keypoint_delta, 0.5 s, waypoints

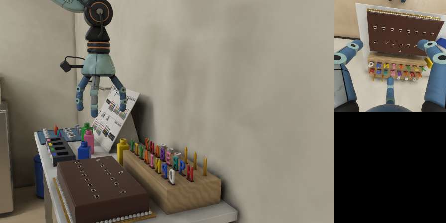R -185 147 871, -1 100 -1, -3 1 100, 122, tips 0 -69 147, 60 35 147, -60 35 147. Base. Camera 433, 0 17 98, 100 -2 0

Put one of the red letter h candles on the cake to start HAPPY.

R496509566484502506514499497t500500501i500500500m500500500 B500500500
